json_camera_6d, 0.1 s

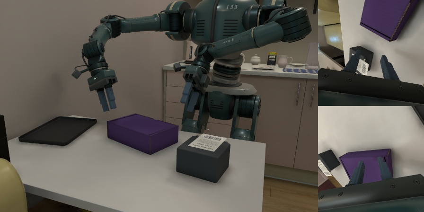R -175 3 950, 27 96 -3, -69 21 69, 34. L 97 -7 917, -34 88 -32, 44 45 78, 50. Base. Camera 377, 1 -97 -26
{"right": {"position": [-0.175, 0.003, 0.950], "rotation": [-0.668, 0.167, -0.725, -0.694, 0.213, 0.688], "gripper": 0.034}, "left": {"position": [0.097, -0.007, 0.917], "rotation": [-0.831, -0.125, 0.542, 0.438, 0.454, 0.776], "gripper": 0.050}, "base": [0.000, 0.000, 0.000]}

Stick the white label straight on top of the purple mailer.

{"right": {"position": [-0.165, -0.013, 0.953], "rotation": [-0.666, 0.170, -0.727, -0.729, 0.062, 0.682], "gripper": 0.034}, "left": {"position": [0.140, 0.000, 0.897], "rotation": [-0.843, -0.124, 0.523, 0.359, 0.594, 0.720], "gripper": 0.044}, "base": [0.000, 0.000, 0.000]}
